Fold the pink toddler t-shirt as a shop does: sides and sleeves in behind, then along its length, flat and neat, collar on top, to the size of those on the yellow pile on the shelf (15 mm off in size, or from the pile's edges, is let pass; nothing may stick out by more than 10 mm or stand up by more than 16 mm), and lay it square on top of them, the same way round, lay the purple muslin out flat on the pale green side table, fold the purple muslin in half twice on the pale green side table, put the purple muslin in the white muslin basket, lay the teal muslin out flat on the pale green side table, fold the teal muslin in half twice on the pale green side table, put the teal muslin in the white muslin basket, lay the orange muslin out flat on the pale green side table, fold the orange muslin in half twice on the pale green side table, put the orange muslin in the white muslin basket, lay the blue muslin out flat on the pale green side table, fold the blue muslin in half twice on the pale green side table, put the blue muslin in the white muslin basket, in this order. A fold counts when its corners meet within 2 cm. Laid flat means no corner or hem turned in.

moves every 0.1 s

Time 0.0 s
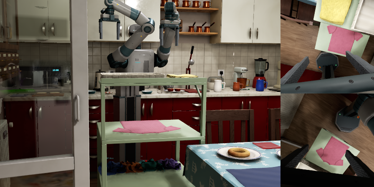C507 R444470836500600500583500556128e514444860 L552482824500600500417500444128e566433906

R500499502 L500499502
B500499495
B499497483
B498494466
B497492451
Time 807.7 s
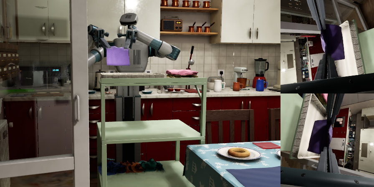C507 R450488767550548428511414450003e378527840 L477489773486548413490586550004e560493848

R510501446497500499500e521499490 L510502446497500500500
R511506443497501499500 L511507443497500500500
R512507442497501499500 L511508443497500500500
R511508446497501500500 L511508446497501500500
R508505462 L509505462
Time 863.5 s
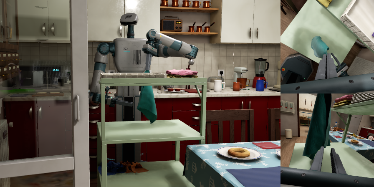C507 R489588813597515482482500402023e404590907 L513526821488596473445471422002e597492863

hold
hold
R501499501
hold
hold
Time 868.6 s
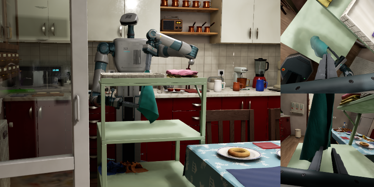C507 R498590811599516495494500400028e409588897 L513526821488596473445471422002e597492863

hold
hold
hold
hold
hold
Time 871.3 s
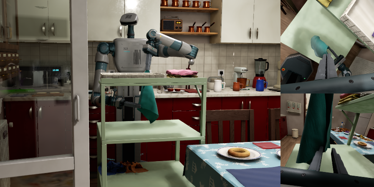C507 R503590811598516490490500400028e412589899 L513526821488596473445471422002e597492863

hold
R505499500500502500500
hold
hold
hold
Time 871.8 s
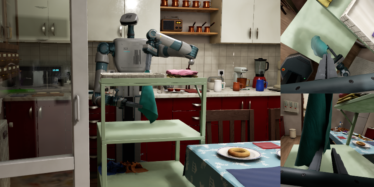C507 R505590810598516488487500401028e414590900 L513526821488596473445471422002e597492863

hold
hold
hold
hold
hold
hold
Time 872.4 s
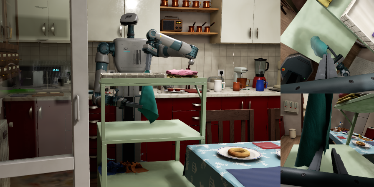C507 R505590810598516487487500401028e414590900 L513526821488596473445471422002e597492863

R500499501500500500492
hold
R500499501500500500492
hold
R500499501499500500495
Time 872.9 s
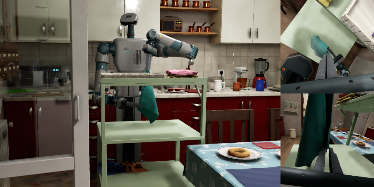C507 R505590810598516487487500401005e414590900 L513526821488596473445471422002e597492863

hold
R500499501500500500497
hold
hold
R499499501
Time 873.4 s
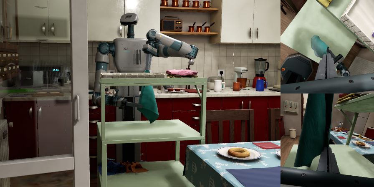C507 R505590810598516488487500401002e414590900 L513526821488596473445471422002e597492863

hold
hold
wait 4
R497496501500499502500 L500499502499506499500
R494493501500499504500 L501499502498512497500
R491490501500498506500 L502500503498517496500
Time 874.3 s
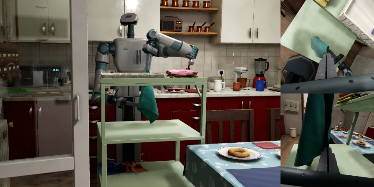C507 R504590810598518488488500401002e412589899 L514526821487595473439471426002e597492863

R490490502500497506500 L503500503497519496500
R490489502500496506500 L503500503497519496500
R490489502500496506500e491494485 L503499502497519496500
R490488501500497507500 L503499502497519495500
R490489502500497507500 L503499503497519495500e504496503
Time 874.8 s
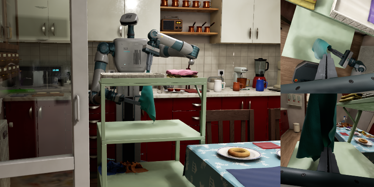C507 R500585811596527492492499400002e408587894 L515526822486595473420473446002e599492865

R489489501500497507500 L503500503497519495500
R489489501501497506500 L502499503497519496500
R490489501501497506500 L502500503497519496500
R490489502501497507500 L503500503497520496500
R490489502500496507500 L503500503497520495500
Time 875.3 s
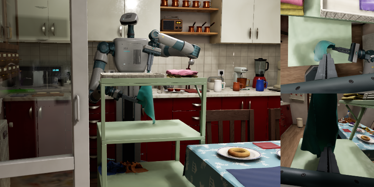C507 R496581811593536497496500400002e403584889 L516527823485595473407477471002e601491866

R489489502500496507500 L503500503497519495500
R488488502500496507500 L503500504496519495500
R488485502500497508500 L503501504496519496500
R486485503500497509500 L503502505496519496500
R486484504499497509500 L504502505496519496500
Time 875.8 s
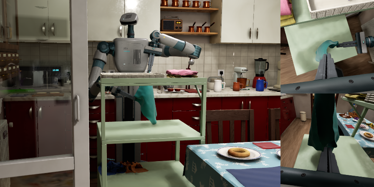C507 R491576811589546501501499400002e398579882 L517527824483595472402482498002e604491868

R486485504499496509500e491488479 L504502505496519496500
R486485504499496509500 L504502505496519496500
R486485503500497510500 L503502505496519496500
R486485503500497510500 L504502505496519496500
R486484503500497510500 L504502505496520496500
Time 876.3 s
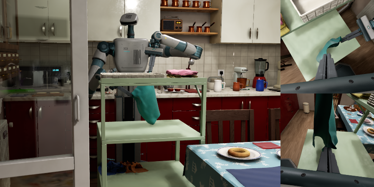C507 R485571812582557504505499400002e393574875 L519529825481594472404488525002e607492870

R486485504499496509500 L504502505496520496500
R486485504499496509500 L503502505496520497500
R486484504499497509500 L503502505495519497500
R486485503500497509500 L504502505495519496500
R486484503499497509500 L504502505495519496500
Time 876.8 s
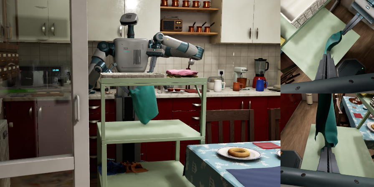C507 R480565813574567507510499400002e389568867 L520530827478593472414495551002e610493873

R487484504498497509500e488480481 L504504505495519496500
R487483505495498509500e481477483 L504506505495519497500e510504510
R487484506494498508500e480478485 L504508505494519498500
R488484506493499508500e483480488 L504508505494520498500
R488484506493499507500e483478488 L504509505494520498500
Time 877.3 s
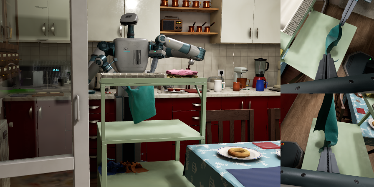C507 R474559815565576503512494401002e383559861 L522533828474592471431503572002e614495877

R488483506493499507500e480475487 L504508504493520498500
R488483506493498507500e482475487 L504509504493519498500
R488484506493498507500e486478488 L504508504493520498500
R488484506493499508500e486476488 L504508504494519497500
R488484506493499508500e483472487 L504509504494520497500
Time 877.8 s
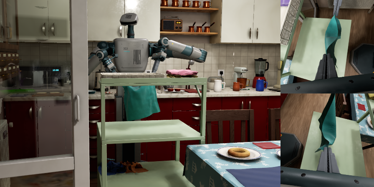C507 R470553817557582496515485402002e376550856 L523536829469591471453512587002e618499882

R488484506493499508500e484471487 L503513505493519498500
R488484506492499508500e484471488 L503518506493518499500
R488484506492498508500e486472489 L502522506492518499500
R488486506493499507500e487473490 L502522506492517499500
R491490505495499505500 L502516504494512499500
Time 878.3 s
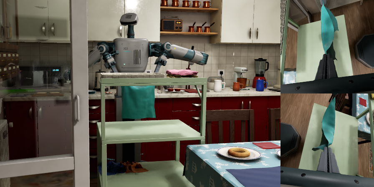C507 R465547819547587488519477405002e369538851 L525544831464588470477522595002e622504888

hold
R498497502
L500500501
hold
hold
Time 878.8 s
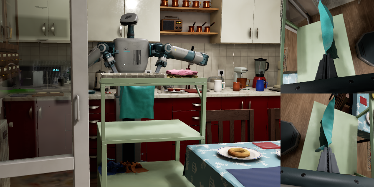C507 R464546819546588487519476405002e368536851 L525546831463588470480524595002e623506890

hold
hold
R500499502
R501499502
hold
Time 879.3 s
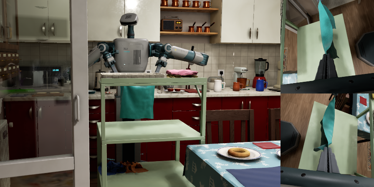C507 R464546819546588487519476405002e368536851 L525546831463588470480524595002e623506890

hold
hold
hold
hold
hold
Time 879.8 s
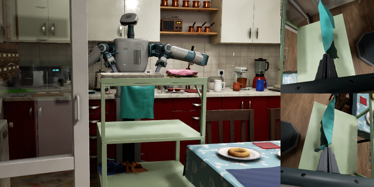C507 R464546819546588487519476405002e368536850 L525546831463588470480524595002e623506890

hold
hold
hold
hold
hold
